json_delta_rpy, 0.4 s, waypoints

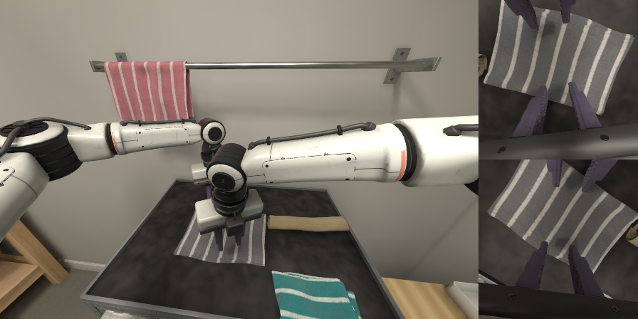R 408 119 1015, 17 9 -98, 55 -83 1, 37. L 509 180 1014, -4 -6 -100, -54 84 -3, 37. Base. Head 15 28. Camera 158 24 1399, 85 23 -47, 26 -97 0

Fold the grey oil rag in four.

{"right": {"position": {"x": 1.0, "y": 21.5, "z": -20.5}, "rotation": {"roll": 0.7, "pitch": 1.1, "yaw": -22.1}}, "left": {"position": {"x": 17.6, "y": -21.1, "z": -21.3}, "rotation": {"roll": 3.7, "pitch": -2.4, "yaw": -21.1}}, "base": {"forward": -0.1, "left": 0.0, "turn_left": 0.0}}
